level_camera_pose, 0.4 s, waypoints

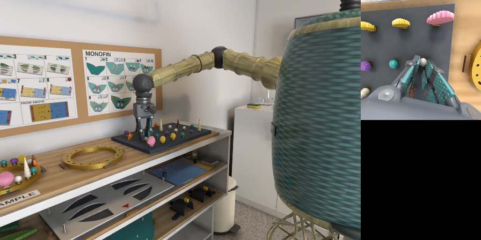R -162 289 995, 0 100 0, -90 0 -45, 17. Base. Camera 1162, 0 21 98, 100 0 0
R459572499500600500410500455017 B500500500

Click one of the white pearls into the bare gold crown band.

R459571499500600500410500455000
